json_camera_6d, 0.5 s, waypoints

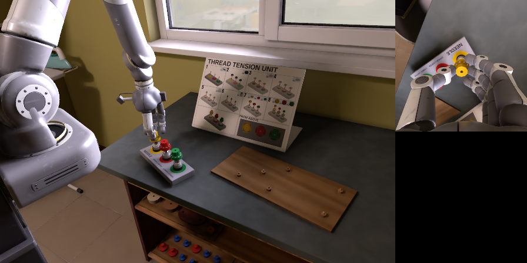R -161 0 1080, 9 85 52, 2 -52 85, 22, tips 0 -23 176, 30 16 176, 0 23 179, -30 17 176. Camera 1406, -9 -85 -51
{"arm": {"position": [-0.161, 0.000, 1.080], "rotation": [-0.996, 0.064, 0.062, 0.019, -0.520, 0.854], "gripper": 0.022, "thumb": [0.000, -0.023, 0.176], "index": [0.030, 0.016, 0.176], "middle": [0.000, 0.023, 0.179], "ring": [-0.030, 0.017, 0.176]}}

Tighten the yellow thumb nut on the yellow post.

{"arm": {"position": [-0.161, -0.001, 1.081], "rotation": [-0.360, -0.456, 0.814, 0.929, -0.259, 0.265], "gripper": 0.008, "thumb": [0.000, -0.019, 0.175], "index": [0.030, 0.018, 0.177], "middle": [0.000, 0.017, 0.177], "ring": [-0.030, 0.018, 0.177]}}
